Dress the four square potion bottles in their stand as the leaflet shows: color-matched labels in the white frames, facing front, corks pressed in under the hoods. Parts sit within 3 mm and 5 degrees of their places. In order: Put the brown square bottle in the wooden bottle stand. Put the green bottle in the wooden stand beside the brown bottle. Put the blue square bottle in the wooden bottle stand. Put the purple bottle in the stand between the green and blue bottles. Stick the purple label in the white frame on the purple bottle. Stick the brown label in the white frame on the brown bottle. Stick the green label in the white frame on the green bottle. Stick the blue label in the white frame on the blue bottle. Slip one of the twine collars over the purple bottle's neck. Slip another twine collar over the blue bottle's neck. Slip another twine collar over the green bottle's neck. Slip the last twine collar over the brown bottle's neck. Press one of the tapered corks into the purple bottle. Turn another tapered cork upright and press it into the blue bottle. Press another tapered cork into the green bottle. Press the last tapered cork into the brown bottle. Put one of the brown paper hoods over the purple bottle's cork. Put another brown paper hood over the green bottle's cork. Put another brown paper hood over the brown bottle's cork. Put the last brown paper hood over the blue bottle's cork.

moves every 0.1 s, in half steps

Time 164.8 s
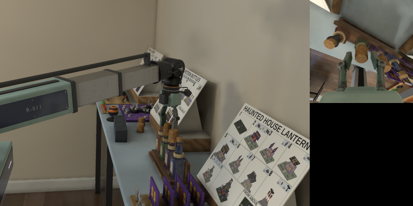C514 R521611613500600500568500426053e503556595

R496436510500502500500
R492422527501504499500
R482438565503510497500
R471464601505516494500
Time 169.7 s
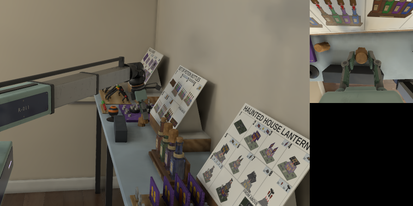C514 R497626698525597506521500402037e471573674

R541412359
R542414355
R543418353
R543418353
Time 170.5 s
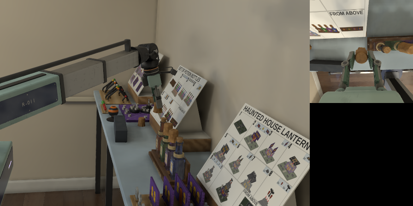C514 R511599650525597506521501402037e482549628

R539458366
R528486396
R520512432
R510518468
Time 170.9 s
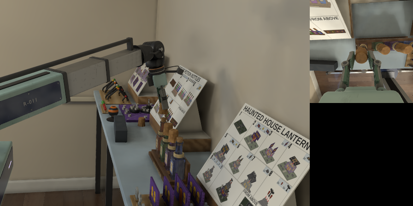C514 R516596633525597506521500402037e486545611

R506514487
hold
hold
hold
R497504500
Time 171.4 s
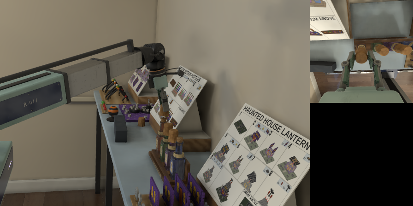C514 R516598632525597506521500402037e487546609

R497510500
R497520500
R500528500
R500536500
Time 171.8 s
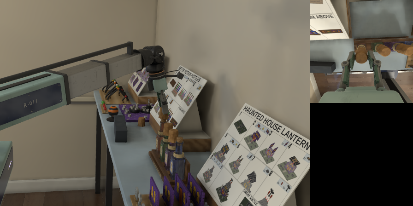C514 R516601632525597505521500402037e486549609

R500540500
R500546500
R500550500
R500544500
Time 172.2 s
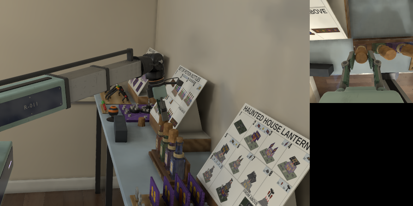C514 R516609632525597505521500402037e486555609

R500530500
hold
hold
hold
R500502500500500500516
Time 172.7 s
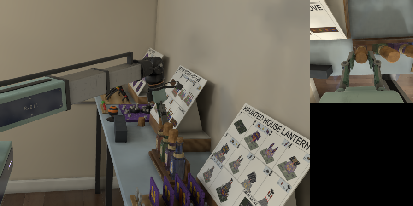C514 R516611632525597506521500402037e486558609

hold
hold
hold
hold
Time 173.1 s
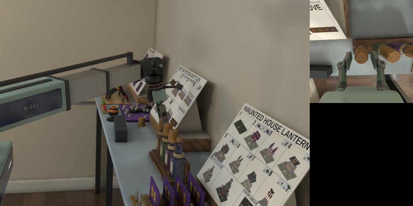C514 R516611632525597506521500402053e486559609

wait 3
R500480500
R499460501
R496434513500496500500
R492424530500492497500
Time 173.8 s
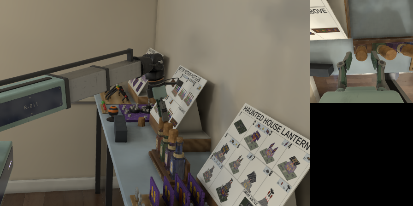C514 R516606632525597506522500402053e486554610

R485440570501486496500
R479470607501478493500
R471502640502472491500
R466522658504468490500
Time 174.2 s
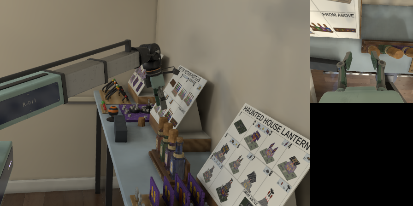C514 R513599647528596509532500405053e483548622

R464532663505466488500
R465538665507466490500
R465542665507466490500
R464544663505466491500
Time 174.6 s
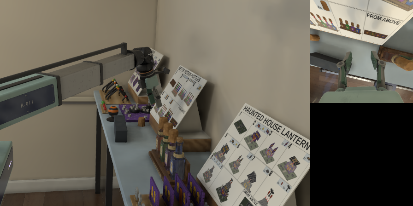C514 R507605674531594517549500413053e477554643

R465544662508466491500
R463548661508466491500
R465548662508466491500
R463548661508466491500
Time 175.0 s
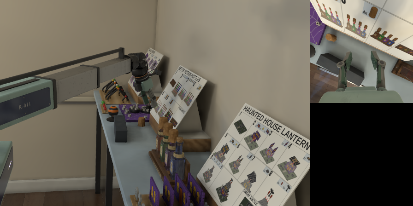C514 R501612701532591527565500424053e472562663

R463552661508466494500
R466554658508468494500
R467562650508468494500
R469570639508472494500
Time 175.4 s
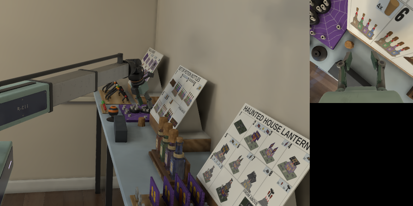C514 R495621727529589536578500438053e469571683

R477566603507478495500
R484558566505486497500
R492536530
hold
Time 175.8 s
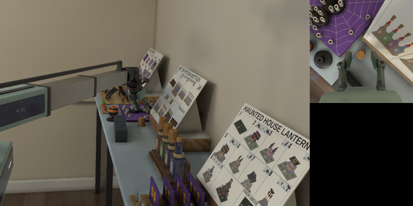C514 R491631741527587541584499446053e467581694

R500506503
hold
hold
hold
R500508500
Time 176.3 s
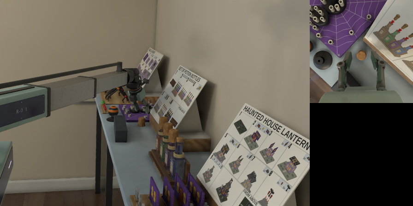C514 R491632742527587542584500446053e467582694

R500518500
R500536500
R500550500
R500556500
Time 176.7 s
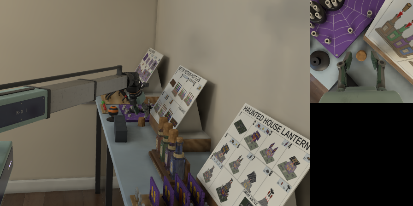C514 R491638741527587542584500446053e467586694

R500554500
R500542500
R500528500
R500514500
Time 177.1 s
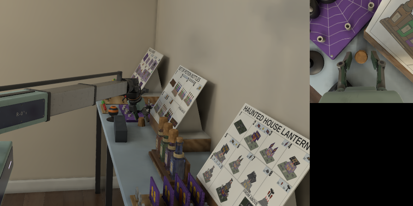C514 R491645742527587542584500446053e467593694

hold
R500502500
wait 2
R500500500500500500480
hold
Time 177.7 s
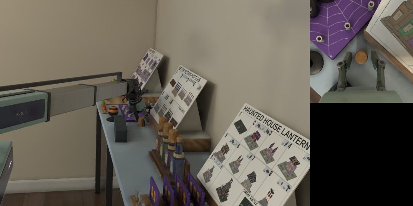C514 R491645741527587542584500446053e467594694

hold
hold
R500492500
R501478496
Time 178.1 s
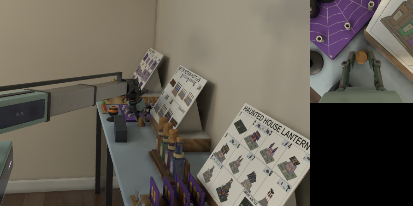C514 R491645741527587542584500446037e467594694

R506454476500502500500
R513430444500508500500
R519416407500512500500
R524414377500516500500
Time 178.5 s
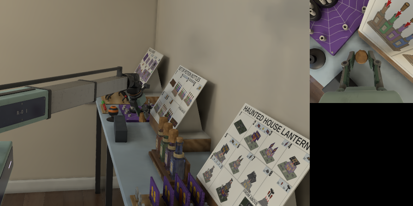C514 R493636734528587541582500443037e468585688

R529420360500518500500
R533426350500520500500
R536432347500522500500
R534434345500522500500
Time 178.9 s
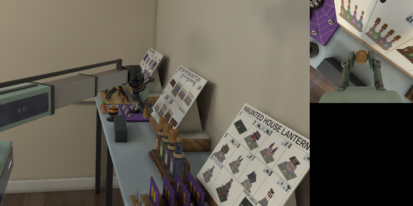C514 R498623711533586538576500435037e470573666

R533438347500522500500
R534438345501520499500
R534438345500520497500
R535440344499522499500
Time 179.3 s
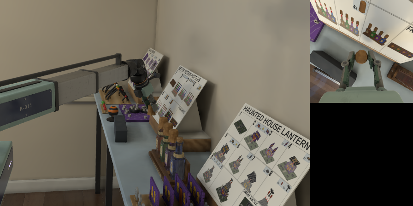C514 R504612685537586535568500426037e471565643

R534440345499522499500
R534442345500522500500
R534444342500522500500
R534446342500522500500
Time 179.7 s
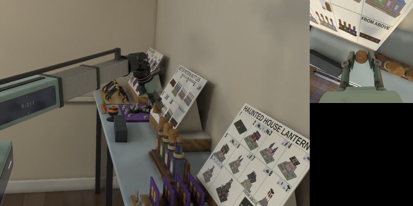C514 R510602659541586530558500419037e473556621

R534452340500522500500
R534458340500522500500
R535466335499522499500
R535472335497522500500
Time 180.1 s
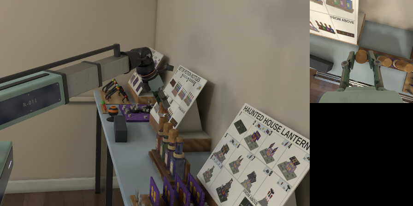C514 R516595633545586525547501412037e476550599

R535478335497522500500
R535482335499522501500
R536486334500522500500
R535492332500524500500
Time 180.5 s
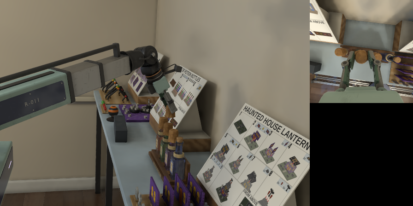C514 R522592605547586519536500407037e478547577

R534502337499522501500
R533514344499522501500
R527526371499518501500
R519538410
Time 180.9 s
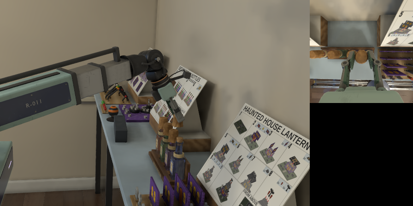C514 R527593579548587513525501403037e481549557

R512536451499508499500
R505524480
hold
hold
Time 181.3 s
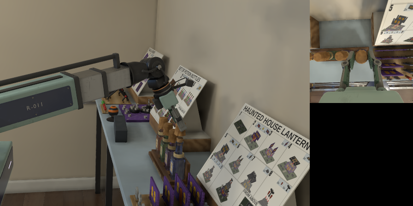C514 R529598573549587511521500402037e482553552

hold
R501506501
R501510501
R501520501
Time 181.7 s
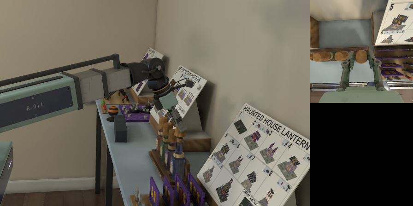C514 R529599573549587511521500402037e482553552

R499528501
R499536501
R499540501
R500546500
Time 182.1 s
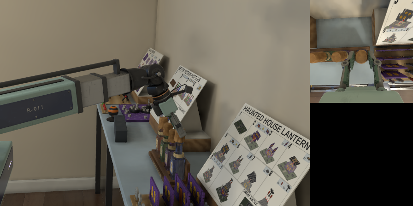C514 R529604574549586511521500402037e481557552

R499552499
R499544499
R500530500
R500514500
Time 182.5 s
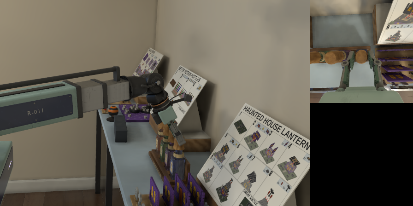C514 R529611574549586511521500402037e481564552

hold
hold
R500502500500500500516
hold
hold
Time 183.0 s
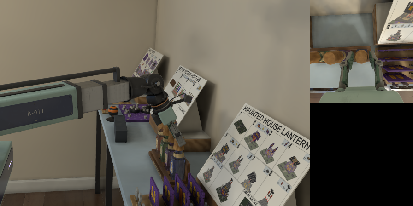C514 R529612574549586511521500402052e481564552

hold
hold
hold
R500484500500500500517
R493464499
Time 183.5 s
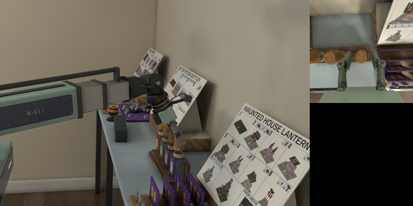C514 R529610574549586511521500402053e481564552

R474432496
R450410490
R428396484
R418398480
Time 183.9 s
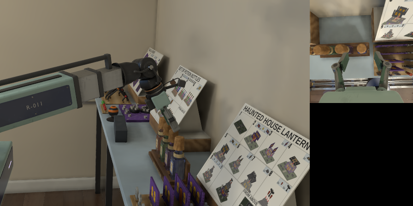C514 R521596572549586511521500402070e475553551

R427420483
R444444487
R468470493
hold
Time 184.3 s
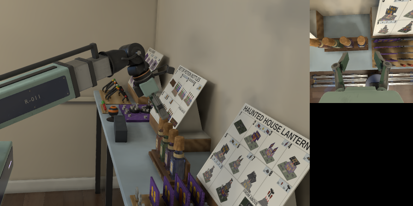C514 R512587570549586511521500402070e466544548

hold
hold
hold
hold
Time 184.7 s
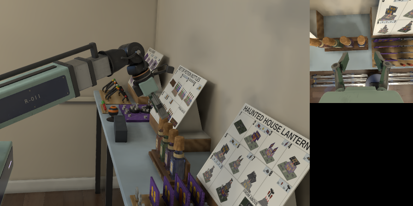C514 R512586570549586511521500402070e466544548

hold
hold
hold
hold
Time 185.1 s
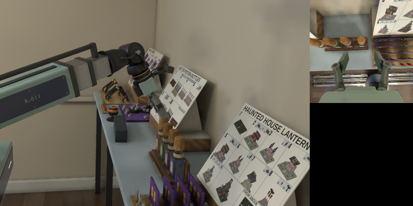C514 R512586570549586511521500402070e466544548

done
